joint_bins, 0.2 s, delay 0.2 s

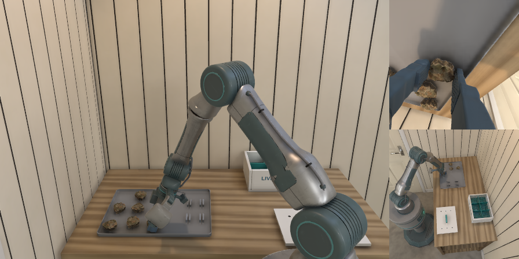R joints -64 42 109 52 22 -100, 213 551 25, -17 34 -92, -89 -45 0, 44. Torso joints 216. Base. Camera -646 42 755, 87 35 -35, 37 -93 -2

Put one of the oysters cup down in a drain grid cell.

129 120 129 116 132 140 97 128 128 128 128
